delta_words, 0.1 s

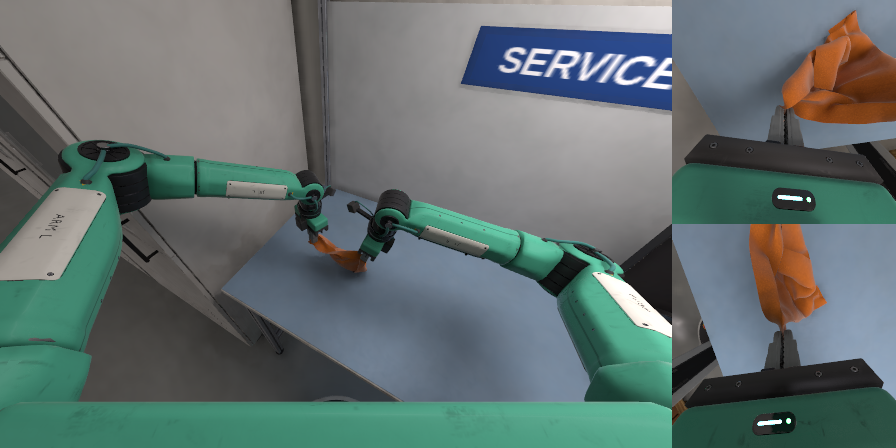R 86 540 391, -19 98 11, 47 -1 88, 2. L -76 565 482, -1 100 1, 63 1 -77, 2. Base. Head 0 46. Camera 720, 0 72 70, 100 0 0

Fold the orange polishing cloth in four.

R right 2 up 23 away 6 ccw 5 tipright 1 close 2 L left 4 up 28 near 6 tipnear 1 ccw 7 close 2 B500500500 E500500
